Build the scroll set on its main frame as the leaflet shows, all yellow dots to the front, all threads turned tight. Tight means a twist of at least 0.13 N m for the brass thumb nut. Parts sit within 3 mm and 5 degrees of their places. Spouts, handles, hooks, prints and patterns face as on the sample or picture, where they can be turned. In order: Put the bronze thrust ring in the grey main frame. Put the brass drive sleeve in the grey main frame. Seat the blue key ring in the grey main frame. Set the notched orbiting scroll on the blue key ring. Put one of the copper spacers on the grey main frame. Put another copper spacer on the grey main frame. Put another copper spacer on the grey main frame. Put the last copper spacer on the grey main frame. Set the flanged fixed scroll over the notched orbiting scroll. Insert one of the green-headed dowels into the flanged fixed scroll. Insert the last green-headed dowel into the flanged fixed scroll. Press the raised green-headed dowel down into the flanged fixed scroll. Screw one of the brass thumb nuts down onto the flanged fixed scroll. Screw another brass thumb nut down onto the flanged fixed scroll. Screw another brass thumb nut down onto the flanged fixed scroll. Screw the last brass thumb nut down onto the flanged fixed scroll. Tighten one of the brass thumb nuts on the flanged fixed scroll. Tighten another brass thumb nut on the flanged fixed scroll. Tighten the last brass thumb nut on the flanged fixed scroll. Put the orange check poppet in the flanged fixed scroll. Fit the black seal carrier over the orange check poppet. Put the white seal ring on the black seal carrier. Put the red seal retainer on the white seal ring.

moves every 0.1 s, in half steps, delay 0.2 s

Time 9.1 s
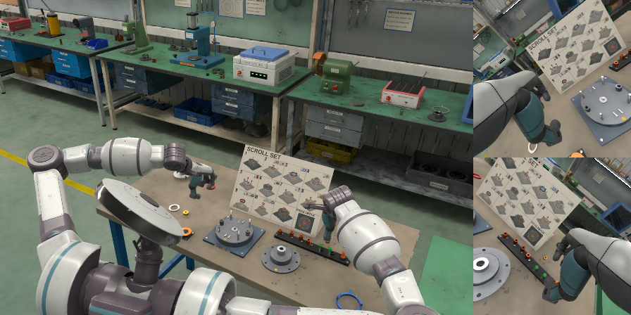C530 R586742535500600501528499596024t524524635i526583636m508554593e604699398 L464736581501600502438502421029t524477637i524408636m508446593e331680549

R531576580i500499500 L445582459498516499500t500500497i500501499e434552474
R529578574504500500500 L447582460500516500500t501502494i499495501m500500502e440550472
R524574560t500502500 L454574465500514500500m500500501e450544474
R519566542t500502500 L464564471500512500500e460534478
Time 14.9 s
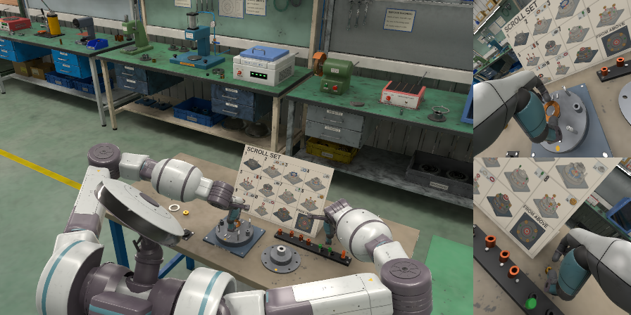C530 R594769558501600503528497596011t524536634i526580635m508554593e604689420 L498760566499600501474500403025t525473634i525411636m508444578e380685563

hold
hold
hold
R500504500 L499504502
R500508500 L499510502
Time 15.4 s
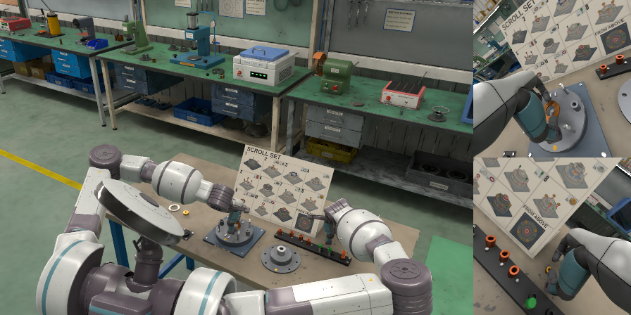C530 R594769557501600503528497596011t524536634i526580635m508554593e604689419 L498761565499600501474501403025t525473634i525411636m508444578e380685563

R500514500 L499516502
R502520501 L499516502
R503522499e502512501 L500516500e502500501
R500520500 L500512500e503498499
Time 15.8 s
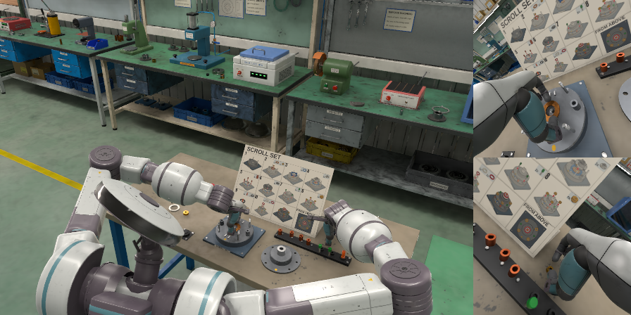C530 R594771557501600503528497596011t524536634i526580635m508554593e604689420 L498763566499600501474501403025t525473634i525411636m508444578e380687564

R500514500 L500510500
R500510500 L500506500
hold
Rt500499500
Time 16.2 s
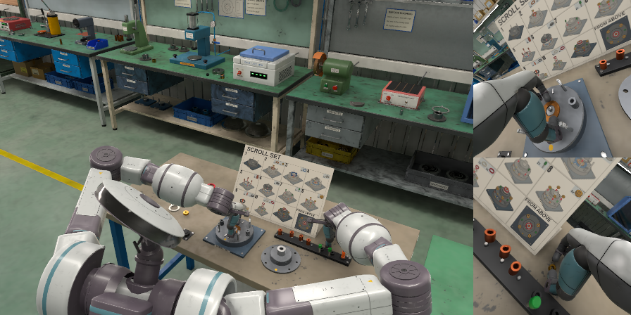C530 R594774558501600502528498596011t524536633i526580635m508554593e604691421 L498766566500600501474501403025t525473634i525411636m508444578e380687564

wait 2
Rt500503500i500497500 Lt500488496i501511496
R501508498t500504500i500495500 Lt499500500i500501500
Ri500495500 Lt500501500i500499500
Rt501502501i501495500 Lt500501500
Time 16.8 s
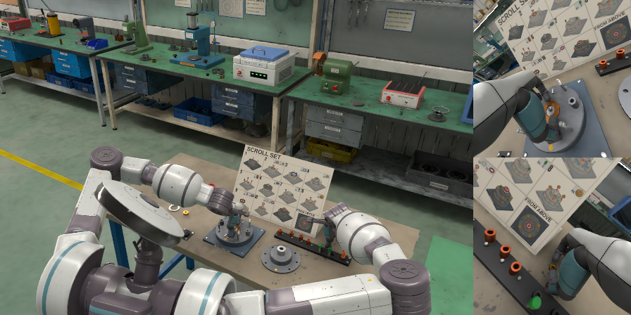C530 R594774558500600502528498596010t524537633i526580635m508554593e604691421 L498766566499600501474501403025t525473634i525411636m508444578e380687564

Rt500497501i500499500 Lt500502500i500498500
Rt501500499i501498499m500500499 Lt500502500i500498500
Rt501504497i501496497m500499496 Lt500503500i500497500
Rt501506497i501493497 Lt500503500
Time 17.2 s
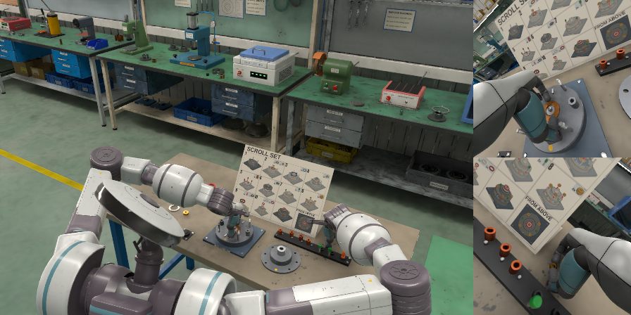C530 R594775557501600503528497596004t524540633i527575636m508554593e604692420 L498766566499600501474501403027t525474634i525410635m508444578e380687564

R498498499m500500496
R500494500t501507498i501493498m500500496 L500500500
R500482500m500500496
R500468500t501508498m500500496 L500498500
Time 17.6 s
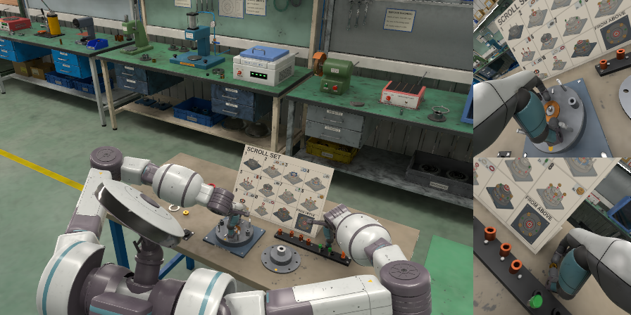C530 R594775557501600503528497596002t524541632i527573634m508553589e604692420 L498766566499600501474501403030t525476634i525408635m508444578e380687564

R496450500i501493497m500500496 Lt500501501
R489436498500498500500i501492497m500500496 Lt500500501m500500502
R474436493500494500500 Lt500499500m500501507
R453446485500490500500t502508497m500501497 Li500501500m500502509
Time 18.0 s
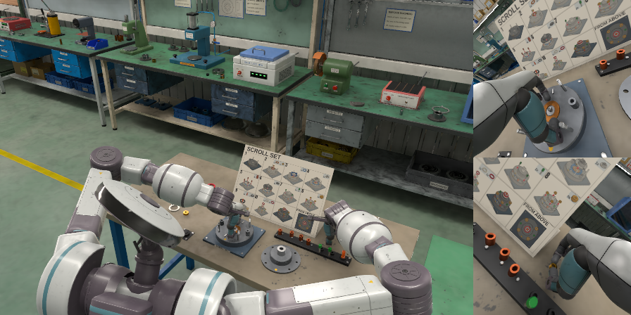C530 R594769557501600503528497596001t524542632i527573635m508554584e604691419 L498766566499600501474501403031t525477634i525407635m508444578e380687564

R426462478500486500500 L500492500t499499499m500502509
R406474473500482500500 L500478500m500500507
R397482470500480500500m500501498 L496460500500502500500m500499505
R395484468497478501500 L491446499500504500500
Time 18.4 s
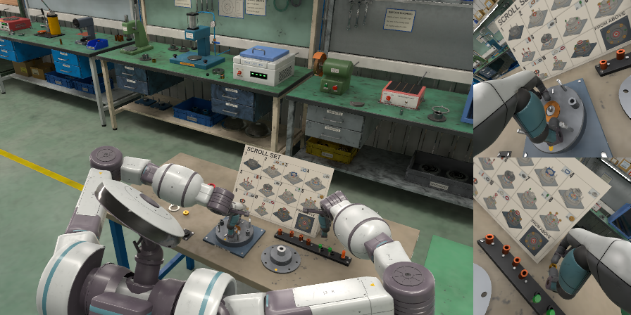C530 R585758554501600503522497598002t524542633i527573636m508554580e604689415 L498765566499600501474501403028t525476634i525408635m508446587e380687564

R393484467497478501500 L483442497500512500500m500500502e463470491
R394484470499478502500e499494502 L472452492500522500500e445474490
R393486476499480502500e498492511 L457470490500530500500e425488492
R395492487499480502500 L451482489498536499500e409502489
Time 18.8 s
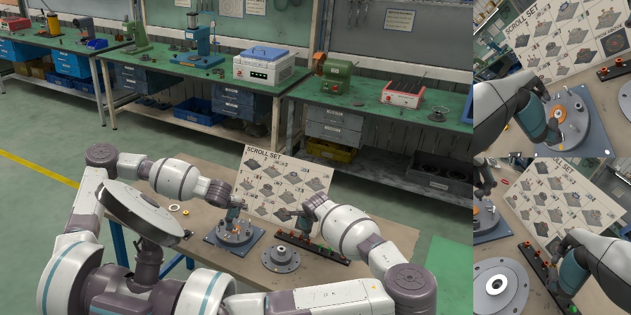C530 R561754547501600503505497600002t524542633i527573636m508555578e604687413 L496754565499600501469501405028t524476634i525408635m508446592e373681562

R397494507500478500500 L447486491498538499500
R399500527499478502500 L445488490498540499500
R401504543499478502500 L446488488497540501500
R403506551499480502500 L446488488497540501500
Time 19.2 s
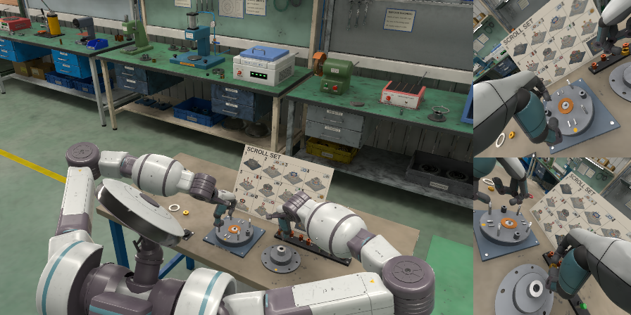C530 R540752546501600504490497599002t524542633i527573636m508555578e602680423 L486750563500600501446501416028t524476634i525408635m508446593e355682559

R403506555500480500500e470456603 L446488488500538500500e414510476
R403504555502478501500 L445488490500538500500e413510470
R405508552502478501500 L446488488498540499500e421514468
R408510551502480501500 L448490489497540501500e427516469
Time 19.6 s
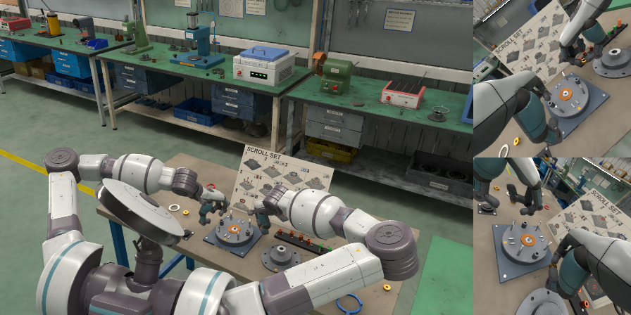C530 R522753554500600503478498598002t524542633i527573636m508555578e597672438 L477748561500600501427500431028t524476634i525408635m508446593e342684555

R419518544499484502500 L446494488497538501500e428516468
R441524534499488502500 L446496488497538501500
R467532520502492501500 L446502488497540501500
R485526509 L449502488498540499500
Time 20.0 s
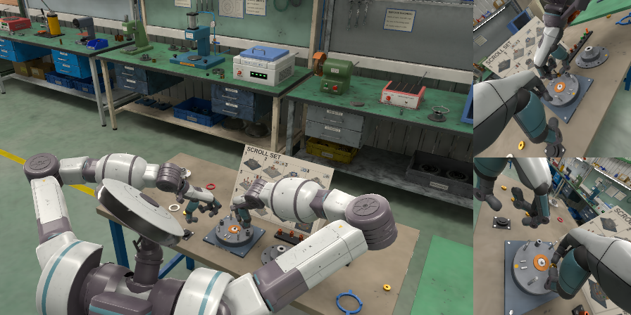C530 R503755564500600503465498593002t524542633i527573636m508555578e589666458 L466746558500600501411500454028t524476634i525408635m508446593e327687549

R497518501 L449504488497540501500
L446504488497538501500
L446504488497538501500e462522474
L446506488497540501500e462518474
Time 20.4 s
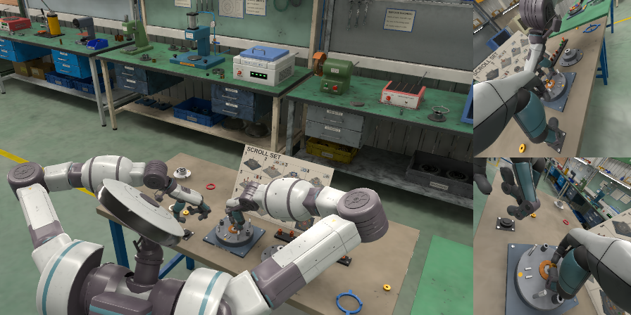C530 R499760567500600503461497592002t524542633i527573636m508555578e586668465 L455746555500600501402500480028t524476634i525408635m508446593e315693542

L448504489499540502500
L446506488499540502500
L451508489499536502500
L456512492498532503500
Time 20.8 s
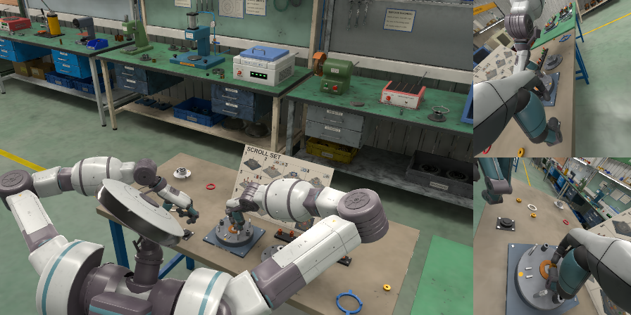C530 R499760567499600503461497592002t524542633i527573636m508555578e587668464 L444747553501600501400501508028t524476634i525408635m508446593e307697537

L468514495496524502500
L482516496497514501500
L492512498499506502500
L498506499
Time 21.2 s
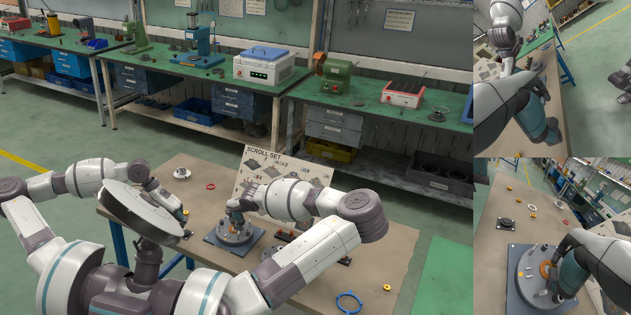C530 R499760567499600503461497592002t524542633i527573636m508555578e587668464 L435749551501600500405500530028t524476634i525408635m508446593e303701533

hold
hold
hold
Lt500500501i499498502
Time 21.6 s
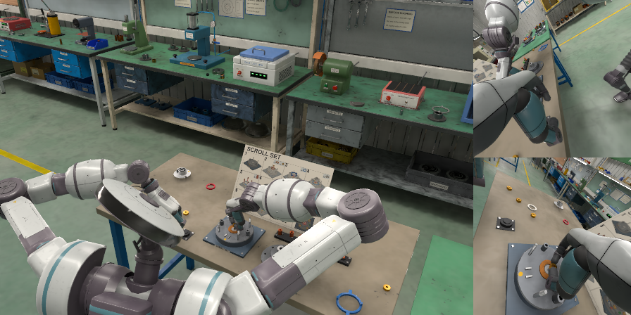C530 R499760567499600503461497592002t524542633i527573636m508555578e587668464 L435750550500600500406500533028t524476634i525408635m508446593e303702533

Lt501506509i498491511
Lt502519518i497477518
Lt500530518i498471515
Lt500531509i499477506
Lt496519500
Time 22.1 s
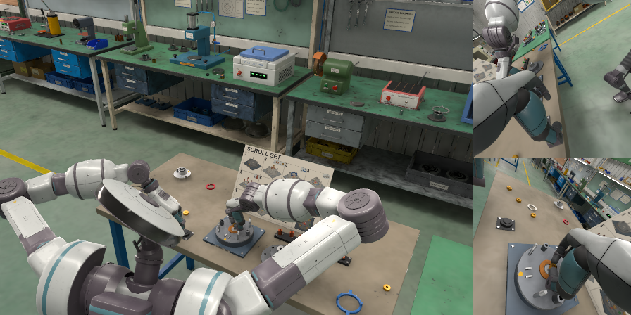C530 R499760567499600503461497592002t524542633i527573636m508555578e587668464 L435750550500600500406500533058t525494652i522385653m508446593e303702533

Lt497509498i500494499
hold
hold
hold
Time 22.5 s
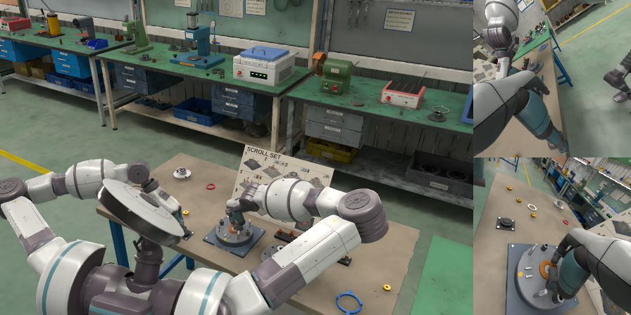C530 R499760567499600503461497592002t524542633i527573636m508555578e587668464 L435750550500600500406500533085t522513652i521371653m508446593e303702533

hold
R500502500
hold
R499506497498500499500
R499510497
R499514497
R501514498
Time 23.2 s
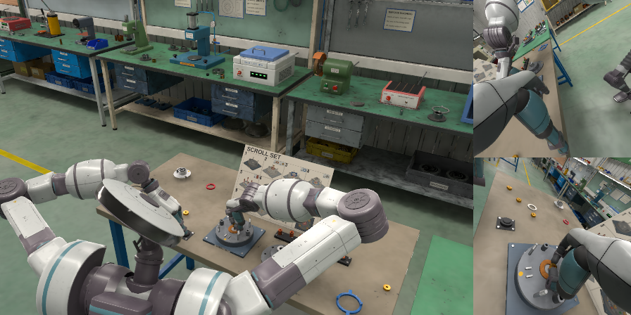C530 R499761566500600503461497592002t524542633i527573636m508555578e586668465 L435750550500600500406500533085t522514652i522371653m508446593e303702533

R501512498
R501512498
hold
hold
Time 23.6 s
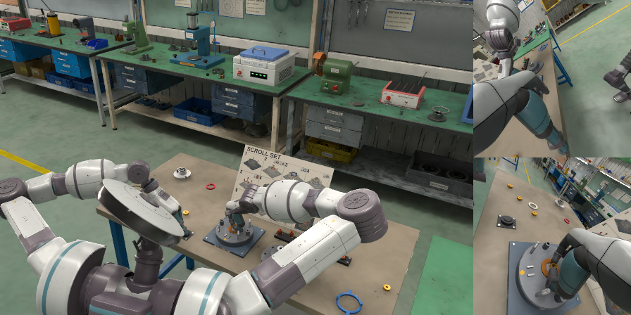C530 R499763566500600503461497592002t524542633i527573636m508555578e586669465 L434750550500600500406500533085t522514652i522371653m508446593e303702533

hold
Rt501505498i501493496 L508496495t500494501i500501500
R500500500t500502499i500498499 L520492491t500490501i500504501
Rt500499500i500501500 L546490479i500507502e532484529
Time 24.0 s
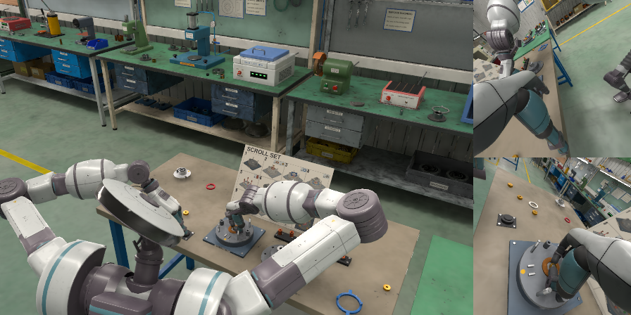C530 R499764566500600502461498592002t524543632i527574636m508555578e586669466 L435750550500600500405500533085t522514652i522371653m508446593e303702534

L571492468t500493500i500509501e552478541
Rt500499500i500501500 L593496459t500495500i500508501e573476554
R502498501t500498500i500501500 L603500455e587474558
R506484499t500496500i500503500 L607500451t500496500i500502500e594474557
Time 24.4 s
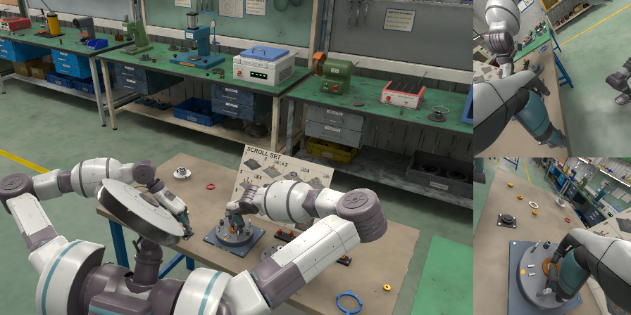C530 R499764566500600502461498592003t524542632i526575637m508555578e586669466 L443748547500600500405500533071t522504653i522378655m508446593e309700539

R513470494t500495500i499506499m500499504 L609500449t500499500i500502500e600474554
R533454485500502500500i499504499m500500507 L607502448e603474549
R556446478499504502500t500498501i500502499m500500507 L609502449e608476545
R576440472499506502500m500500508 L609502449t499500500e614476539
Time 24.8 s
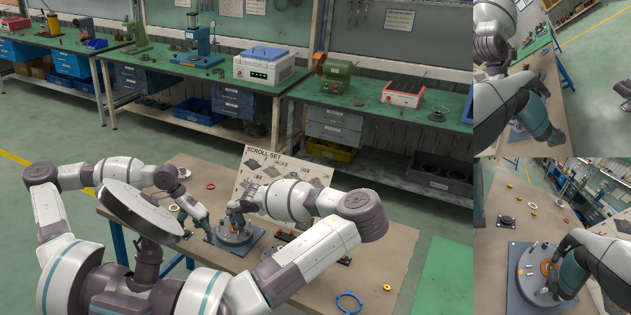C530 R500761566500600502461498592008t524538632i526578636m508555579e587668464 L464749538499600500405499533064t522499653i522384655m508446593e328694551

R588440467499508502500m500500507 L610500450e616472533
R593440463498508499500m500499506 L607500451e617476527
R594442461498508499500 L607500451e618476521
R593442463498508499500m500500502 L606502453e620480515
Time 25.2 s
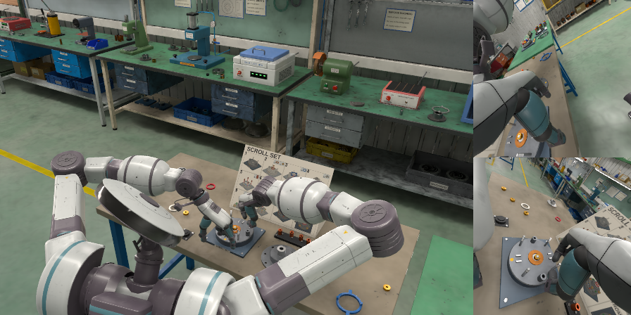C530 R514749561499600502465498594011t524536633i526580635m508555589e593668448 L486749528499600500406499533064t521500653i522384655m508446593e351688559

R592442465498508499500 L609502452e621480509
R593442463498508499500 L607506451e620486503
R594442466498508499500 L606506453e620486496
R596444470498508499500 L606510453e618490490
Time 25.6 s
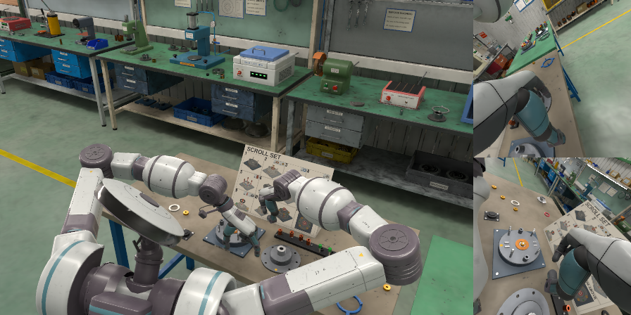C530 R533738554500600502471498596011t524536633i526580635m508554593e599673429 L508749518499600500406499533064t521500653i522384655m508446593e376684563

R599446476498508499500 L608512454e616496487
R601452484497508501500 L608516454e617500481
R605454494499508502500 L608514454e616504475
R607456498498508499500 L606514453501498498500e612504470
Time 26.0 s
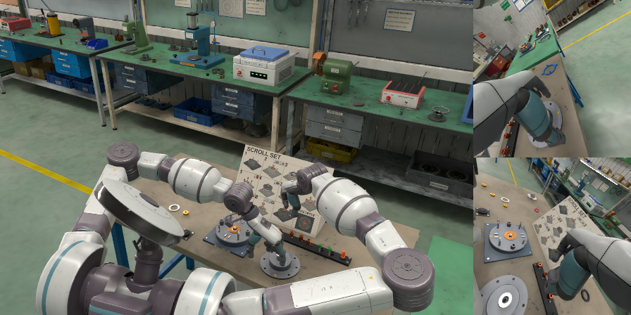C530 R555725547500600501477499597011t524536633i526580635m508555593e602680414 L532752507499600500406499533064t521500653i522384655m508446593e407682560

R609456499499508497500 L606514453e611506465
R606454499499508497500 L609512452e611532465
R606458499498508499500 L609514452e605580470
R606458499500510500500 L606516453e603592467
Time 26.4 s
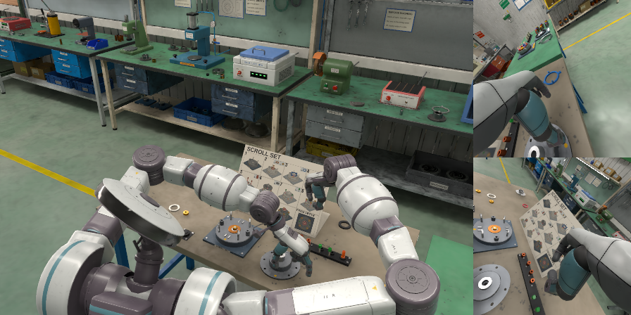C530 R577716547500600501482499598011t524536633i526580635m508555593e602682411 L554755498498600500405499532064t521500653i522384655m508446593e431684554

R605460501500510500500 L607516455e598560455
R593468498 L608514454e597526442
R575476497499506497500 L605514452e596518435
R548490499 L593516459e579518440
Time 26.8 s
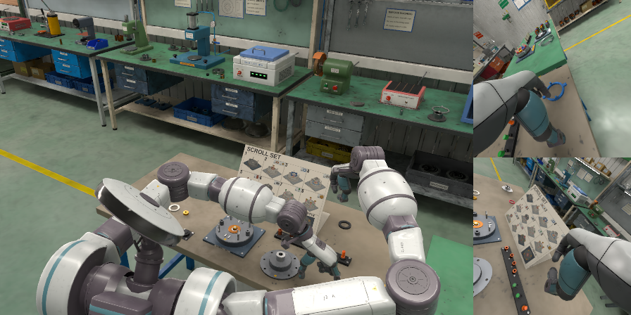C530 R596708547499600500488499599011t524536633i526580635m508555593e602681411 L573757489499600499405499532064t521500653i522384655m508446593e447697548

R525504501 L575520469e565520448
R508506502 L550518484e540512466
L526516492
hold
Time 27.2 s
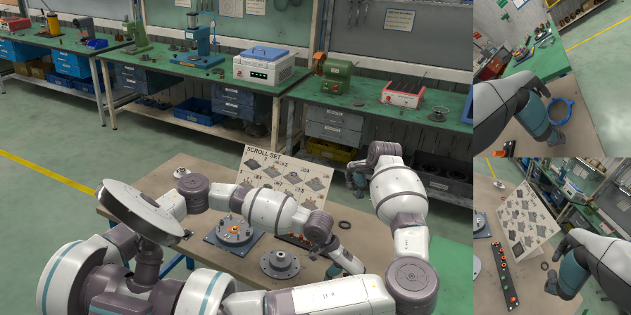C530 R608706546500600500490500600011t524536633i526580635m508555593e602680412 L594761480498600500405499532064t521500653i522384655m508446593e466701534

L502502501
hold
hold
hold
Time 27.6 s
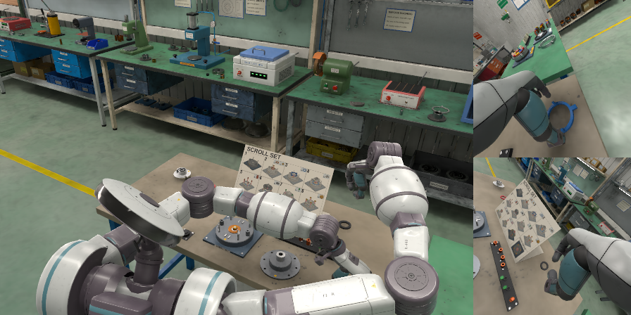C530 R608706546500600500490500600011t524536633i526580635m508555593e602680412 L596763479499600500405499532064t521500653i522384655m508446593e467702534

Rt500497505i499505507m500500505
Rt500484516i500520517m499502525
Rt501465519i501538518m498527550
Rt501458513i504541509m500566553
Rt499467504i506524502m502564535
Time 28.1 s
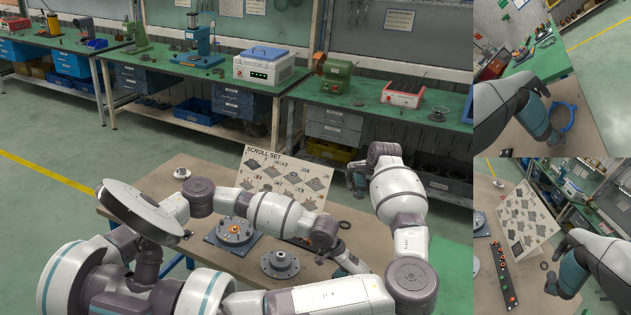C530 R608706546500600500490500600027t524527644i525594649m508554609e602680412 L596763479500600500405500532064t521500653i522384655m508446593e467702534

Rt497482499i507508500m503547512
Ri505504500m501522501
Rt498498499i502504499
Rm500505499
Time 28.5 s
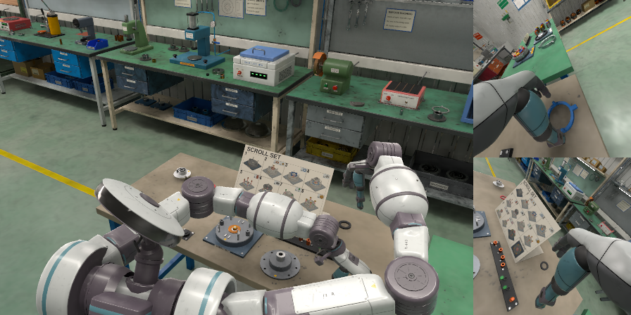C530 R608706546500600500490500600114t523488653i531626654m509620655e602680412 L596763479500600500405500532064t521500653i522384655m508446593e467702534

L500506500
L500512500
L500520500
L499524497498502499500e497534505
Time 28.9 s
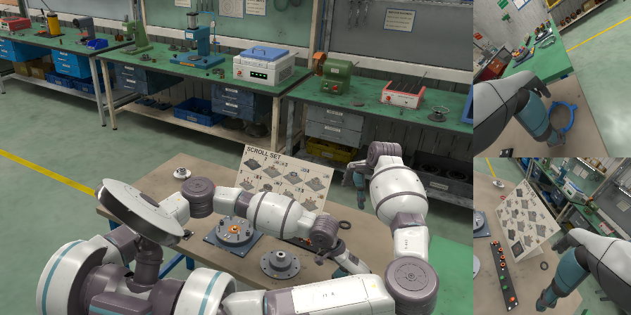C530 R608706546500600500490500600119t521487652i533628654m509630655e602680412 L596763480500600500405500532064t521500653i522384655m508446593e467702534

L499522497e500544504
L500516500e498538503
Le503518499
L500502500
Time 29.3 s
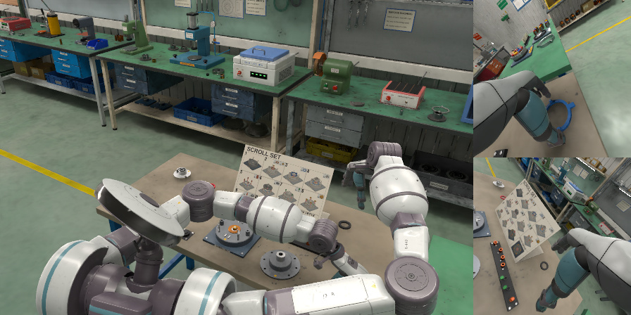C530 R608706546500600500490500600119t521486652i533628654m509630655e602681412 L596767479500600499406500533064t521500653i522384655m508446593e467707534

hold
hold
hold
hold
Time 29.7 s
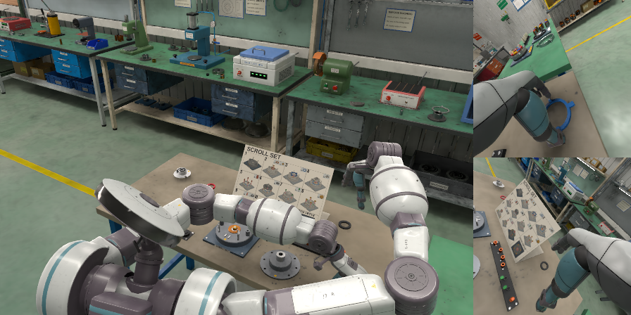C530 R608706546500600500490500600119t521486652i533628654m509630655e602681412 L596768479500600499406500533064t521500653i522384655m508446593e467710534

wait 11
Rt500508502i500498500m500498500 Lt500496501i500501500
Rt500511502i500495500m500494500 Lt500493501i500504500
Rt500513501i501492500m500491500 Lt500494500i500504500
Rt500512500i501494499m500489500 Li500504500
Rt500510500m500489500 Lt500498500i500504500
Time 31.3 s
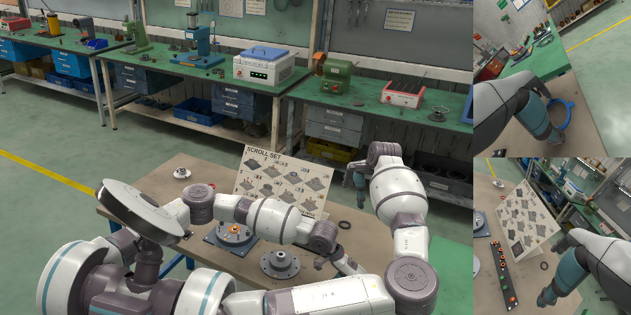C530 R608706546500600500490500600105t521497654i533620657m509625655e602681412 L596768479500600499406500533057t521494654i522387655m508446593e467710534

Rt500510500i500496499m500489500 Lt500501500i499500500
Rt500510500i500493499m500489500 Lt500497500i500502500m500500499
Rt500511500i500490500m500489500 Lt500492500i500506500m500500497
Rt500510500i500490500m500489500 Lt500491500i501508500m500501496
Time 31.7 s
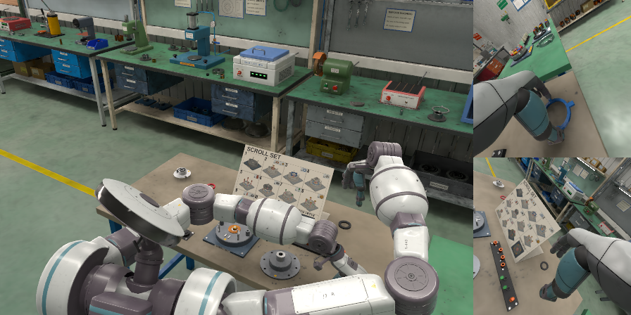C530 R608706546500600500490500600085t521508653i534614655m509613655e602681412 L596768479500600499406500533057t521494653i521389655m508446593e467710534

Rt500509500i500490500m500489500 Lt500491500i500509500m500500496
Rt500508500i500489500m500489500 Lt501491500m500500496
Rt500508500i500489500m500489500 Li501509501m500500496
Rt500508500i500489500m500489500 Lm500500496
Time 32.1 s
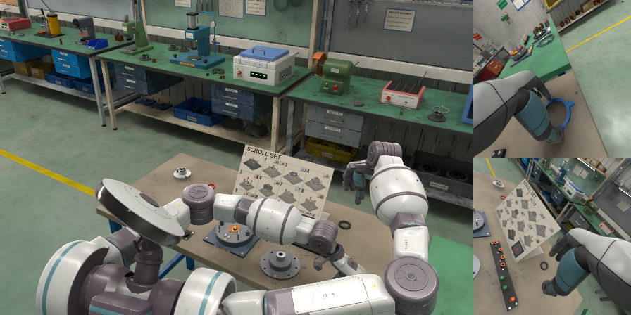C530 R608706546500600500490500600057t521521653i534600655m509597655e602681412 L596768479500600499406500533054t521492653i521390654m508446588e467710534

Rt500509500i500489500m500489500
Rt500509500i500489500m500489500 Lt500491500i500509500m500500496
Rt500509500i500494500m500495500
Rt500504500i500494500m500496500 Lm500500496
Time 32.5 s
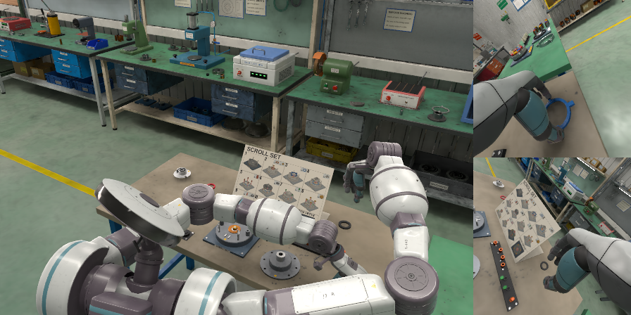C530 R608706546500600500490500600037t521530654i534587655m509585655e602681412 L596768479500600499406500533054t522492653i522390655m508446584e467710534

Rt500504500i500496500m500498500
Rt500502499i500496499m500497499 Lm500499498
Rt500501500i500498500m500499500
hold
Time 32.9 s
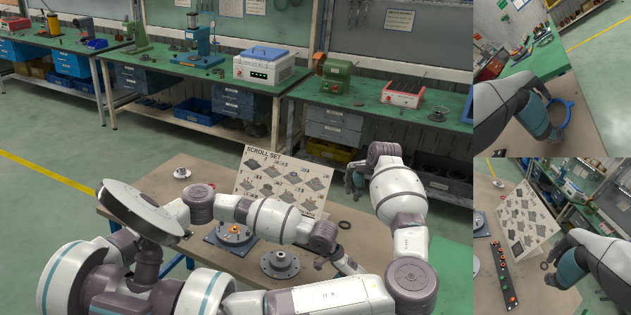C530 R608706546500600500490500600023t522537653i534580655m509579655e602681412 L596768479500600499406500533054t522492653i521390654m508446579e467710534

L500496500
L498490503
Rt500501500 L489480510
L476474523
L456470541500498500500
L438470558e435482552
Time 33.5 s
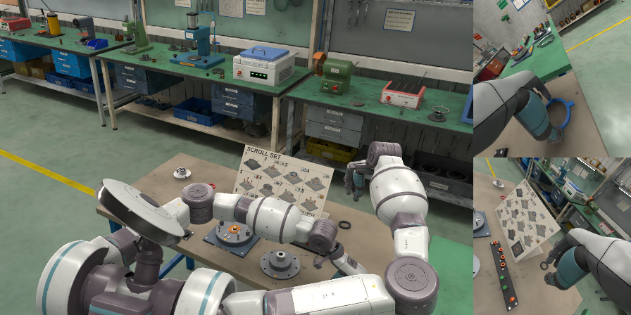C530 R608706546500600500490500600022t522537654i534579655m509579655e602681412 L595766480500600500406500533054t522492653i521390654m508445579e466709535

L426470567e425482557
L421470571e415484558
L418470572499498502500e418488553
L419468575e413488550
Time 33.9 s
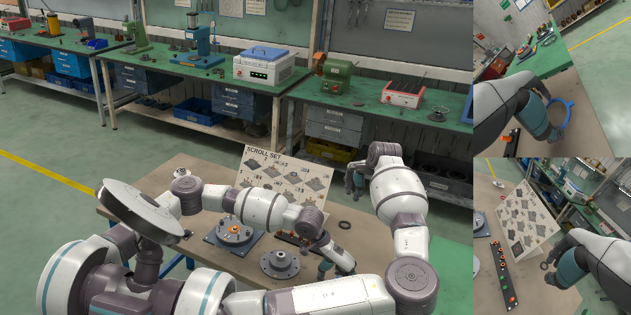C530 R608706546500600500490500600021t522537654i534579655m509579655e602680412 L584760490501600500405501532054t522492653i521390654m508445579e454706544

L419472575e413490545
L419470575e411492542
L419470575e411492537
L419470575499498502500e412494533
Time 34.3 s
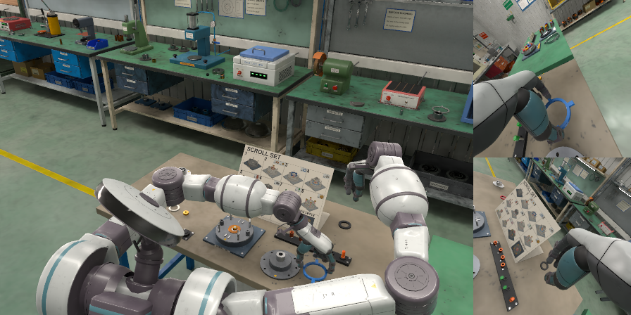C530 R608706546500600500490500600021t522537654i534579655m509579655e602680412 L567754505501600500405501531054t522492653i521390654m508445579e436703555

L419474575e412494528
L417476574
L418478576
L418484576e411504518
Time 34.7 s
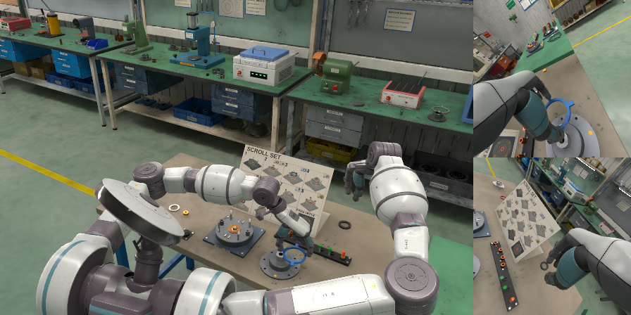C530 R608706546500600500490500600021t522537654i534579655m509579655e602680412 L551749519501600499405501530054t522492653i521390654m508445579e417702562

L418486576501498503500
L416486575
L416486575499498502500e413510508
L416488575e415508504
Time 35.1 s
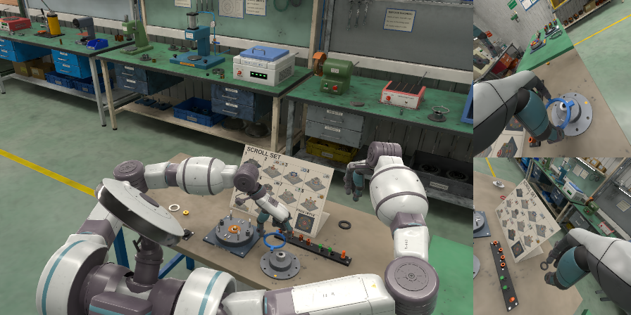C530 R608706546500600500490500600021t522537654i534579655m509579655e602680412 L534745534500600499404501530054t522492653i521390654m508445579e398703565

L419488575e417506501
L419488575e424504498
L420490573501498503500e428504496
L425496569e433508494
